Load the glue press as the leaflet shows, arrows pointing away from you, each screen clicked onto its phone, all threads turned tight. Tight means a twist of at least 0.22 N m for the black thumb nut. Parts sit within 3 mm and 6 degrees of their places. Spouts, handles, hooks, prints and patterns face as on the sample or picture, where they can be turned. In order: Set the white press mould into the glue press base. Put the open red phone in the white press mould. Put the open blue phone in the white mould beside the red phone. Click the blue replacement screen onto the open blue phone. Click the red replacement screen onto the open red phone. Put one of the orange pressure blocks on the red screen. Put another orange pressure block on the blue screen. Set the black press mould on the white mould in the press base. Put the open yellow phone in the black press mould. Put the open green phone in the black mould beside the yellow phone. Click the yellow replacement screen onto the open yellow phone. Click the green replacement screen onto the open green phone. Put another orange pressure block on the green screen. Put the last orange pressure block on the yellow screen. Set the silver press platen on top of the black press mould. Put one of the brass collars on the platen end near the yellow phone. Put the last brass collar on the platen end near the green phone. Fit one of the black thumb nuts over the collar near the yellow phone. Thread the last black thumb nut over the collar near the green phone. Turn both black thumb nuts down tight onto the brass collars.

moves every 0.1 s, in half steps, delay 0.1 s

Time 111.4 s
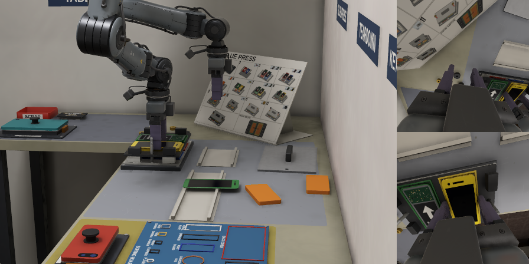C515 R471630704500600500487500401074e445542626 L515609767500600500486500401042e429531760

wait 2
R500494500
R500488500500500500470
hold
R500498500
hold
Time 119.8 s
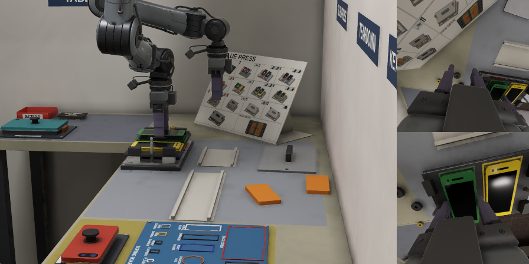C515 R472627727500600500487500401066e453545645 L515609767500600500486500401042e429531760

R501506502
R503514501
R501514502e502500503
R500512500500500500510e504500502
R500508500500498500508
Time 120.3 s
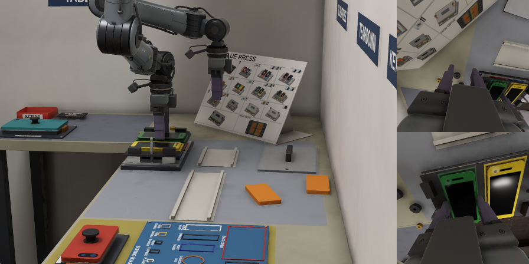C515 R473630727500600500487500401066e453545646 L515609767500600500486500401042e429531760

R500502500
hold
hold
hold
hold
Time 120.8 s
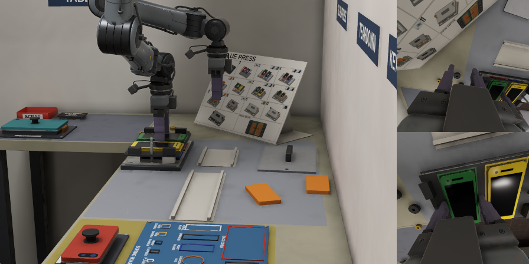C515 R473630727500600500487500401074e453545646 L515609767500600500486500401042e429531760

hold
R500494500
R500488500500500500470
R500492500
hold
hold
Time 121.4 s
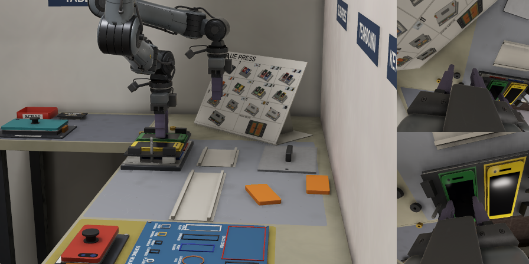C515 R473629727500600500488500401044e453545645 L515609767500600500486500401042e429531760

hold
R500504500
R497510499
R497514499
R497518499
R499522498
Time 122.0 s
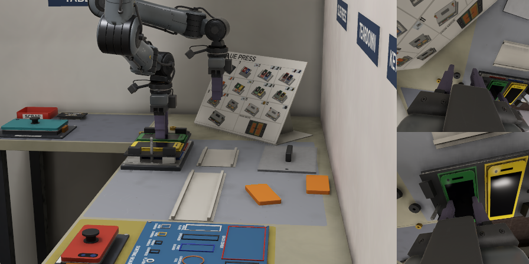C515 R473630728500600500487500401044e453544646 L515609766500600500486500401042e429531760

R499526498
hold
R499528498
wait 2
R499512498
R503496493
R519480468500504500500
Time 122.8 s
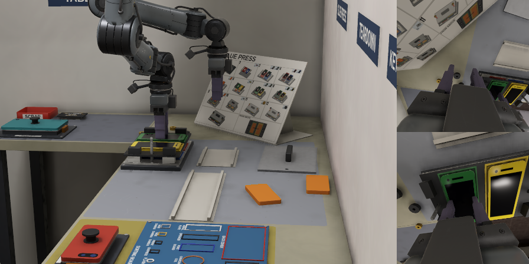C515 R473629727500600500488500401044e453545645 L515609767500600500486500401042e429531760

R541468439500508500500
R555474420500516500500
R559486412500526500500
R560494410500534500500
R560498410500538500522
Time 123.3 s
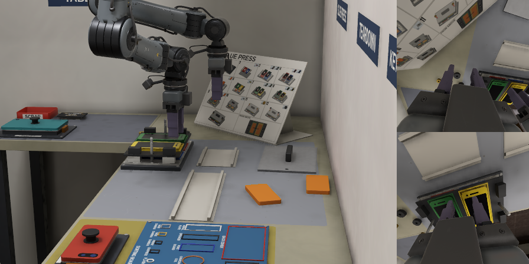C515 R487624706500600500468500405044e448544629 L515609767500600500486500401042e429531760

R561500411500540500500
R561502411500540500500
R563504410500540500500
R563504410499540498500
R563504410499540498500
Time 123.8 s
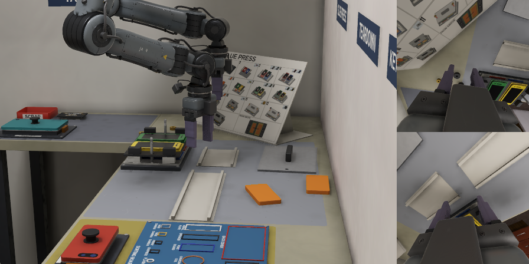C515 R504624680500600501435500424066e436541629 L515609767500600500486500401042e429531760

R562504408497540499500
R562506408497540499500
R562506408500542500500
R563506410500540500500
R563508410499540498500
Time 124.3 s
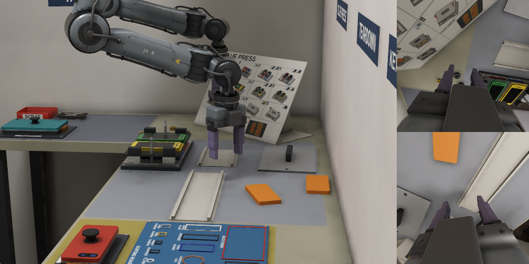C515 R520626655499600500411500455066e437542641 L515609767500600500486500401042e429531760

R562510408499536498500
R558512411498532501500e555512511
R557518419498522501500
R551522428499512498500
R531524456499506498500
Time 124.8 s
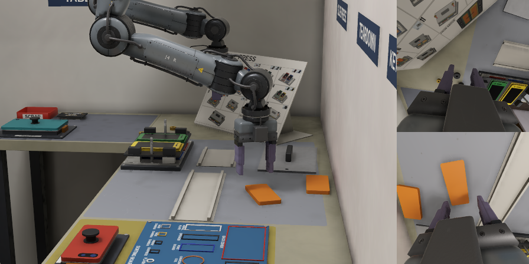C515 R537631630500600500402500480066e452545645 L516609767500600500486500401042e429531760

R511522481
R501514494
R502504499
hold
hold
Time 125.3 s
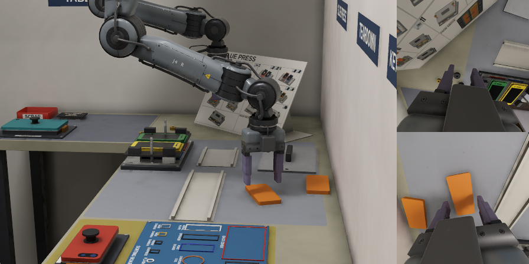C515 R538633629500600500402500480066e455545645 L515609767500600500486500401042e429531760

R502508499
R501518497
R502528499
R502534499
R502528499
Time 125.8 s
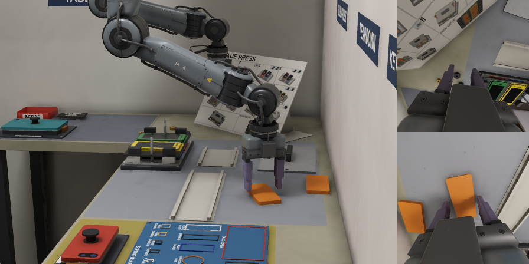C515 R538639629500600500402500480066e458545645 L515609767500600500486500401042e429531760

R502518499
hold
hold
R500500500500500500479
hold
hold
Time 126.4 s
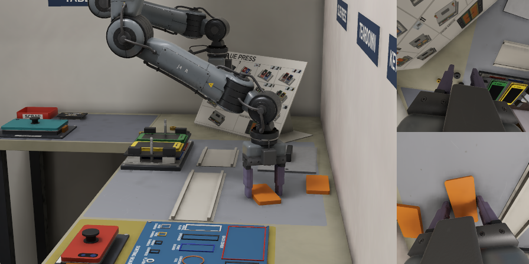C515 R538641629500600500402500480062e459545644 L515609767500600500486500401042e429531760

hold
hold
hold
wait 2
R498486501
R494472506
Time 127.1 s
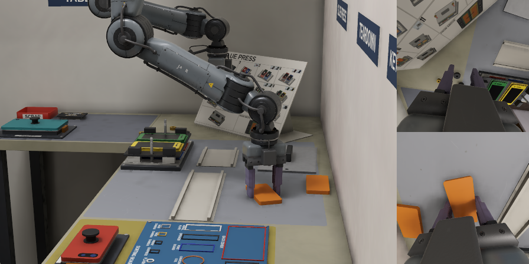C515 R538640629500600500402500480056e459545645 L515609767500600500486500401042e429531760

R480464528500498500500
R464460555500492500500
R451466574500484500500
R447474579500478500500
R443480581501470502500
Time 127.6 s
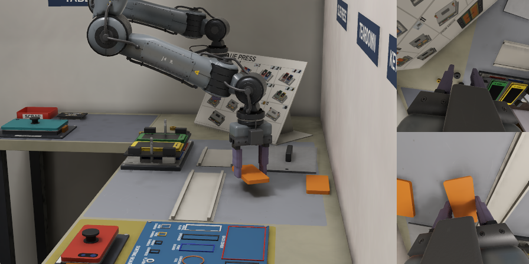C515 R528631644500600499405500469056e444543645 L515609767500600500486500401042e429531760

R443482584501464502500
R443484584502464499500
R444486583502464499500
R446488584500462500500
R446488584500462500500e502496453
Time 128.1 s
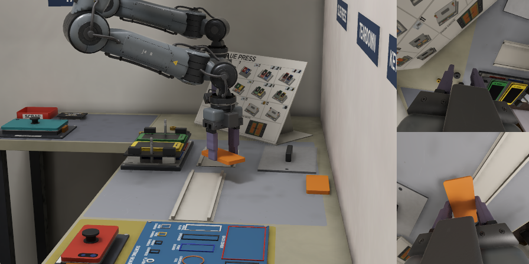C515 R511626670501600499424500435056e434541635 L515609767500600500486500401042e429531760

R443490584501464502500e511498459
R441490585501464502500
R444488585501464502500
R444488585501464502500
R444490585500462500500
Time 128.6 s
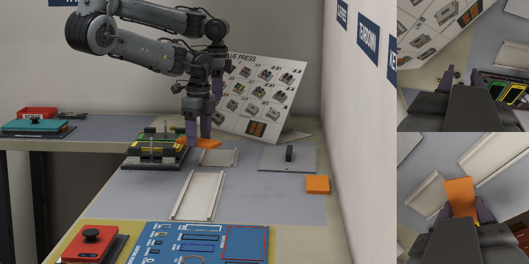C515 R495623693500600500451500413056e441542626 L515609767500600500486500401042e429531760

R443492584500462500500
R443492584501464502500
R442492587501464502500
R442494587502468499500
R444500583502476499500
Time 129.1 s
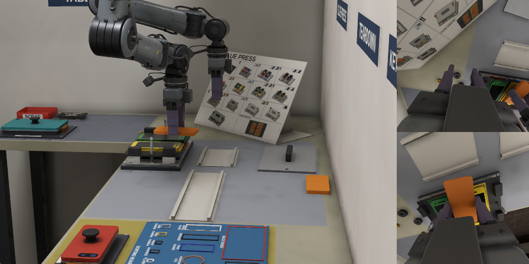C515 R481622715501600500480500402056e453544633 L515609767500600500486500401042e429531760

R449508572501486502500
R461512560501494502500
R479516533
R492518510500498500500
R497512499
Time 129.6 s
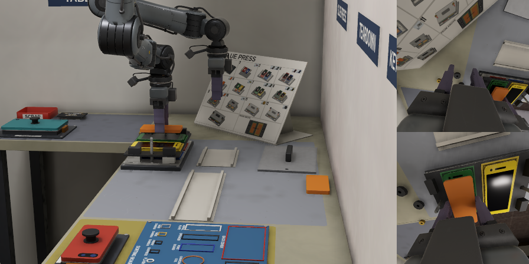C515 R472626727500600500487500401056e453545645 L515609767500600500486500401042e429531760

hold
hold
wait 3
R503506501
R504514499501502502500
R503514501
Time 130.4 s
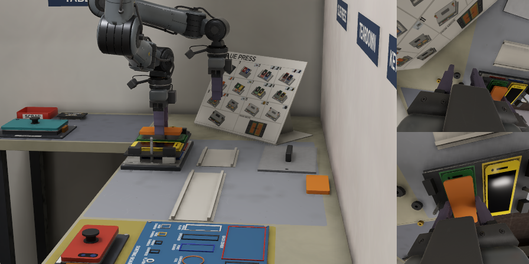C515 R473628727500600500487500401056e452544645 L515609767500600500486500401042e429531760

R502512499500500500510
R500508500499500498508
hold
hold
R500500500
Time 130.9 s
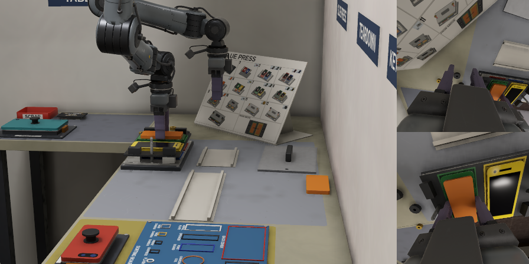C515 R473629727500600500486500401065e452544646 L515609767500600500486500401042e429531760

hold
hold
hold
R503486498
R511472491
R533464473500496500500
